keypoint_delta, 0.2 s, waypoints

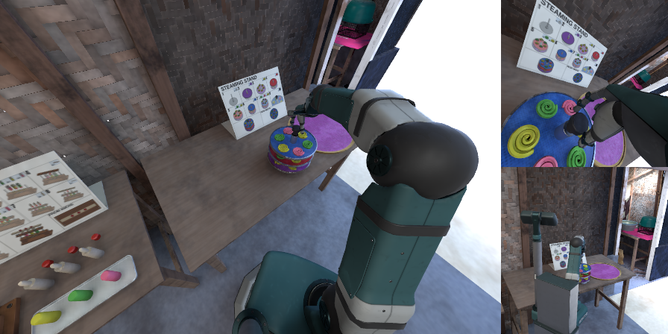R 207 484 589, 0 100 0, 2 0 100, 18, tips -4 23 125, 34 67 126, 6 45 70. Base. Head 24 53. Camera 709, 0 80 60, 100 0 0

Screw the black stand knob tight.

R501500500499500518498500482t507512500i494488498m500500499 B500500500 E498498
